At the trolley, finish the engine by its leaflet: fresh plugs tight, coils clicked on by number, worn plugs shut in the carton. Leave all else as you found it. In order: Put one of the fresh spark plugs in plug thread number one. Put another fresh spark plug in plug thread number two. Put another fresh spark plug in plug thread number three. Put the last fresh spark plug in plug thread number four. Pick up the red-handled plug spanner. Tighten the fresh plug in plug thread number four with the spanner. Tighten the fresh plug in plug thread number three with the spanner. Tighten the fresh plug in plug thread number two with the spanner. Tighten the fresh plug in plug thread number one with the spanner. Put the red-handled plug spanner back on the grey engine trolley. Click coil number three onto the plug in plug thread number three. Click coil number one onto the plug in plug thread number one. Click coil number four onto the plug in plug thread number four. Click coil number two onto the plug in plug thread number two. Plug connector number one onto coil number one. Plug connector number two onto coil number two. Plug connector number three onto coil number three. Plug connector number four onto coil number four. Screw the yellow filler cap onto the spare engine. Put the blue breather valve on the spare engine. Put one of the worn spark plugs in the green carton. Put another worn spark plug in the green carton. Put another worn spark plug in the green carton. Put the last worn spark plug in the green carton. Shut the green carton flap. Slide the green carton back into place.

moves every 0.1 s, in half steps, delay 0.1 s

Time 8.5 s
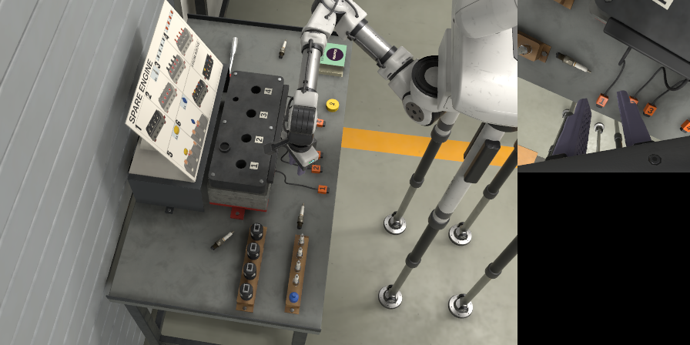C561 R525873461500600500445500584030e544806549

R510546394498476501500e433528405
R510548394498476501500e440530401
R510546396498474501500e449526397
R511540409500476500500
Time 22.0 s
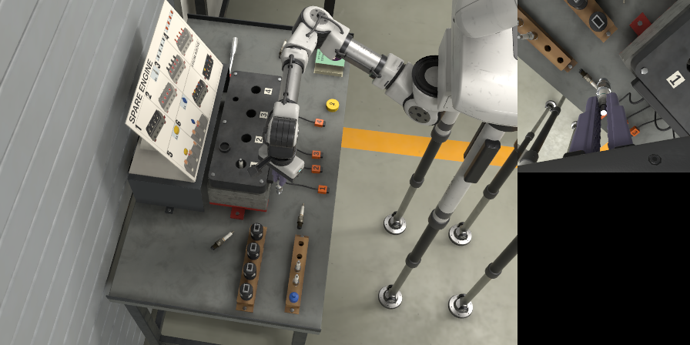C561 R511858448501600500422501563009e534808535

R447488605e539508560
R449490604e540508556
R450490606e540508551
R450490606503500501500e538506544
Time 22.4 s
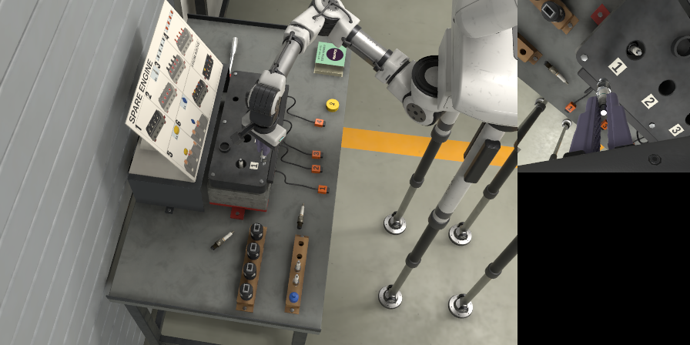C561 R500855469501600499422501563009e542810548

R452494599e530508534
R462516576
R476536550
R489532521
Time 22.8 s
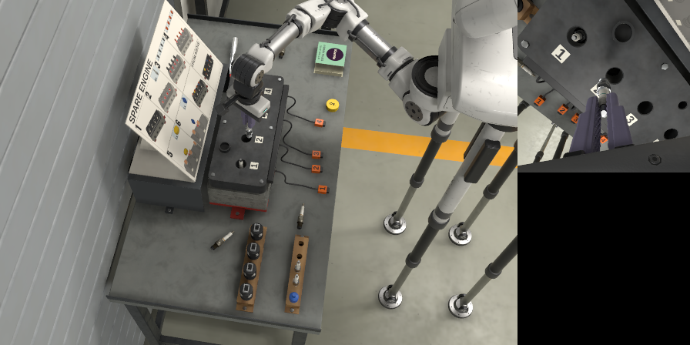C561 R490855489500600500422500563009e548812556

hold
hold
R502500499
R500504500
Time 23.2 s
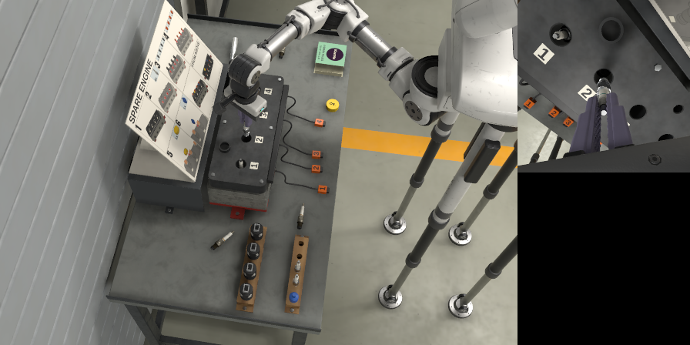C561 R489859492500600500422500563009e549815558

R500522500498502501500
R500544500
R501558502e503526509
R501558502e503524507
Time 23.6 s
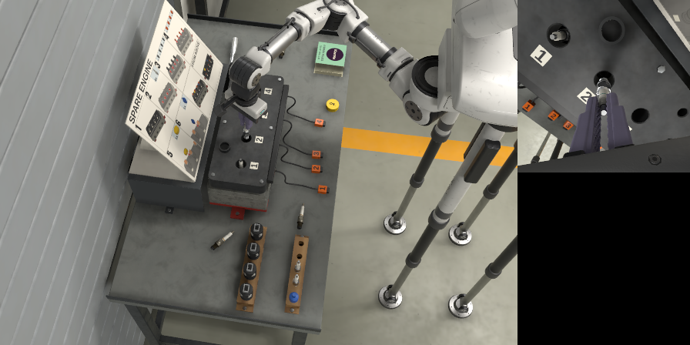C561 R489864492500600500423500564009e549818558

R500546500e502520506
R502536499e502520506
R500532500e501514504
R500528500
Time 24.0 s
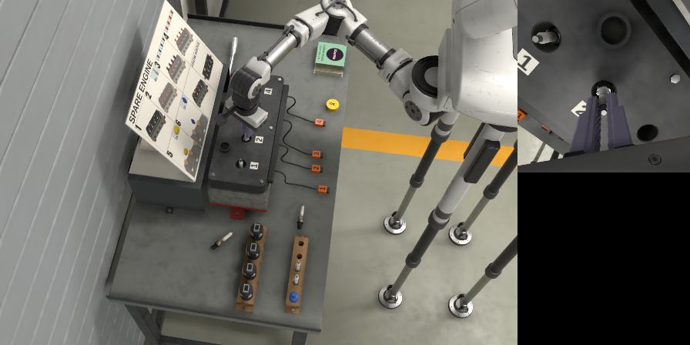C561 R489874492500600499423500564009e549822559

R500516500
hold
hold
R502502499500500500521
hold
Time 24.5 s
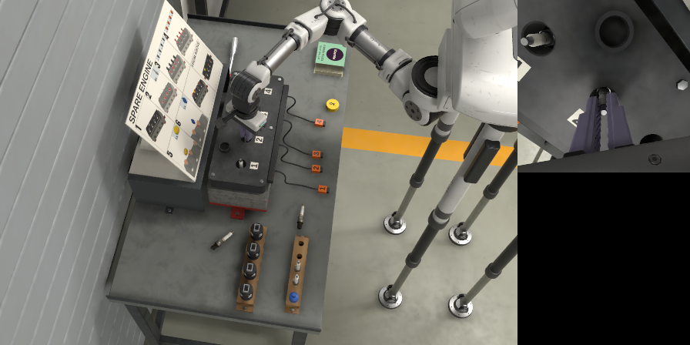C561 R489878492500600499423500564009e549824560

hold
hold
hold
hold
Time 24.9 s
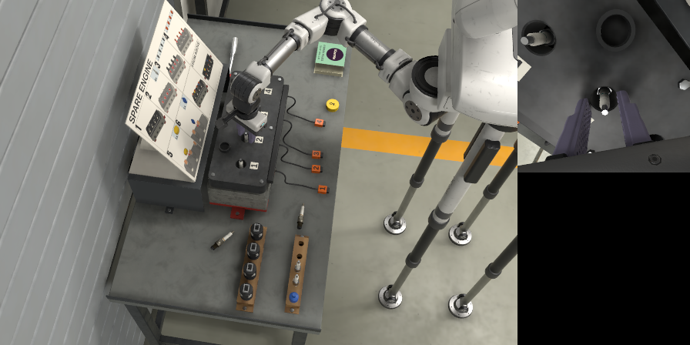C561 R489878492500600499423500564030e549824560

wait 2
R500466500
R504436494
R516436464
R527462430e477470472
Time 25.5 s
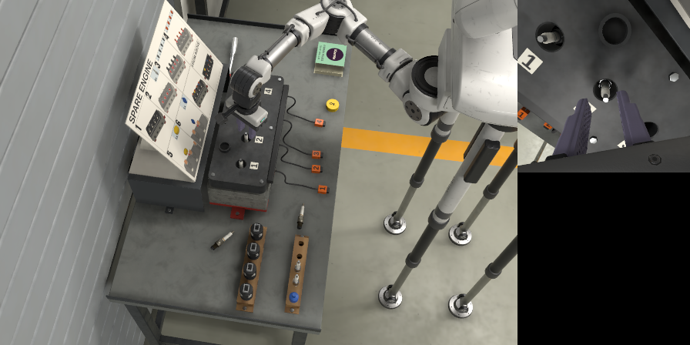C561 R490870491499600499423500564030e549821559

R537492405e464482460
R541512397e461492457
R544524394e456504450
R544524394e454506445
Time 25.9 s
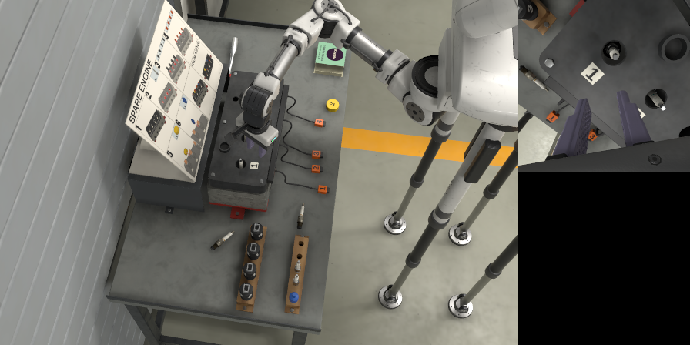C561 R497869472499600500423500564030e543817552

R544524394499498498500e454504438
R542524395e455500431
R543524397
R544522394
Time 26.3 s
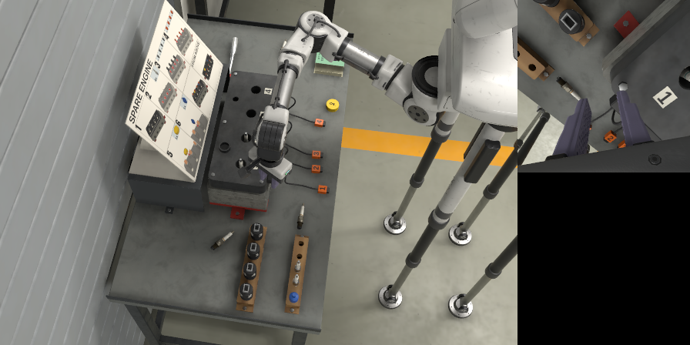C561 R507874447500600500423500563030e531818535

R544524394
R542524395e464504409
R542524395e469504405
R543524397e475506403
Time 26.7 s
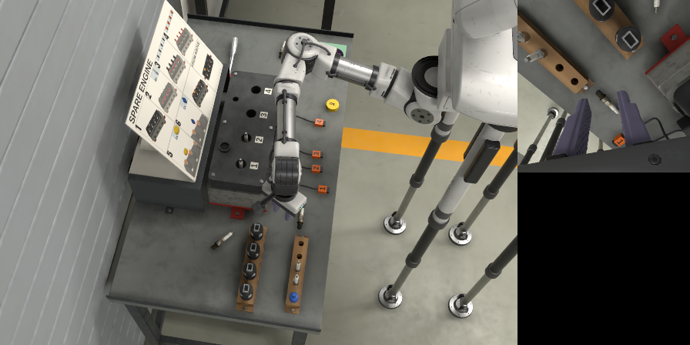C561 R515878428500600500423500563030e525819521

R545526396e479512399
R540528402e485514403
R530540425e491522429
R518550457e495528457
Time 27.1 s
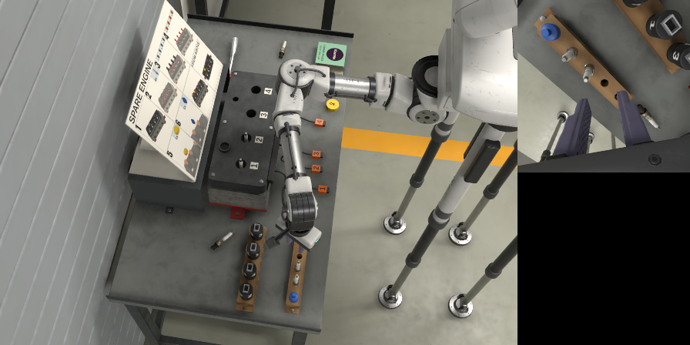C561 R524884408500600501422500563030e520821500

R508536482e497520482
R502514495e499506498
Re500502500
hold
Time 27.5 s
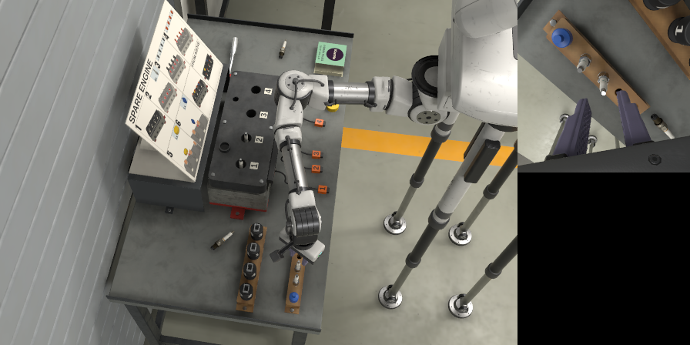C561 R526890404500600500422500563030e520825494

R500504500
R500522500
R501542502499498498500
R501552502e499522503
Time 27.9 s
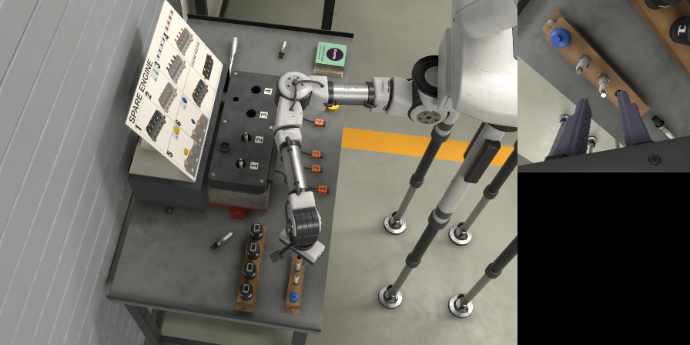C561 R526893404500600500422500563030e520826494

R500550500
R500532500
hold
hold
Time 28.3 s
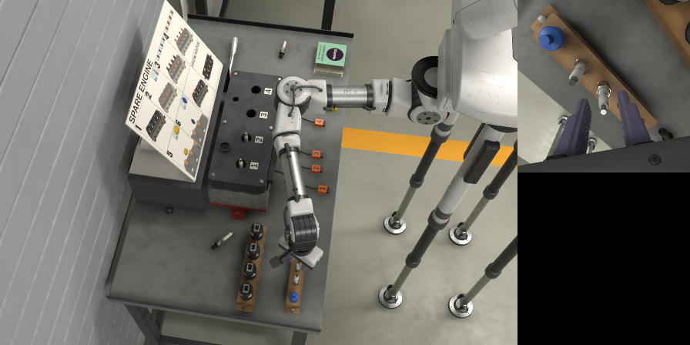C561 R526902404501600500422501562030e519830494

hold
R500500500498500501470
hold
R500500500500500500500
hold
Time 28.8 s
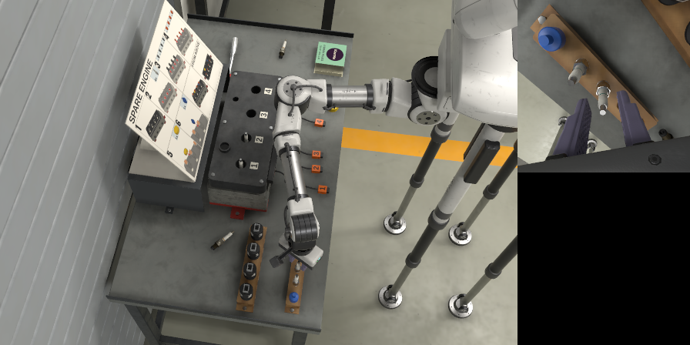C561 R526902404501600499422501562030e519831495

hold
hold
hold
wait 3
R500468500
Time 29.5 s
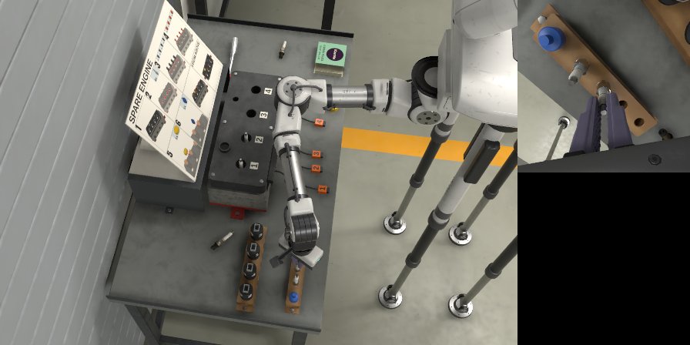C561 R526902404501600499422501562009e519831494

R500434500
R500406500e503450503
R500396500e505444502
R499390503e507442502
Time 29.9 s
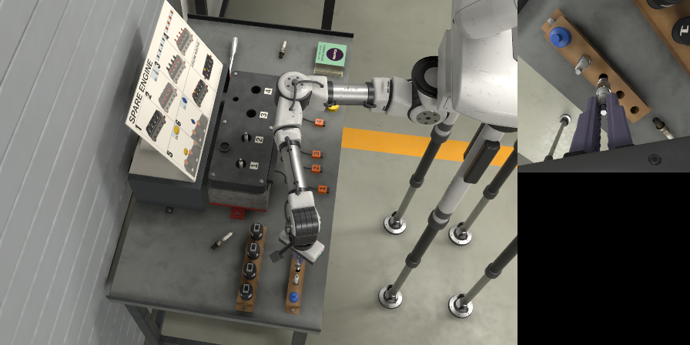C561 R526890404501600499422501562009e520825495

R498392511e509448512
R489402534e510454533
R481416558e512462555
R475442582e514476578
